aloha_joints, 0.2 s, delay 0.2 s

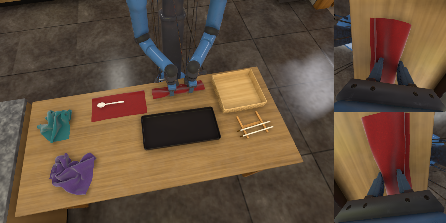R joints -24 -11 108 0 -96 -66, 341 -100 15, 0 0 -100, -100 0 0, 36. L joints -35 -6 103 0 -97 -55, 338 31 15, -1 0 -100, 100 0 -1, 38. Torso joints 759. Base. Camera 1021 -232 1121, -44 6 -90, 18 98 -2
[-0.619, -0.104, 1.793, 0.004, -1.695, -0.952, 0.41, -0.416, -0.197, 1.881, 0.002, -1.684, -1.153, 0.38, 0.759, 0.000, 0.000, 0.000]

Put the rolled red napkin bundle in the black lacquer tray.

[-0.619, -0.104, 1.791, 0.004, -1.693, -0.953, 0.36, -0.416, -0.197, 1.880, 0.002, -1.683, -1.153, 0.34, 0.759, 0.000, 0.000, 0.000]
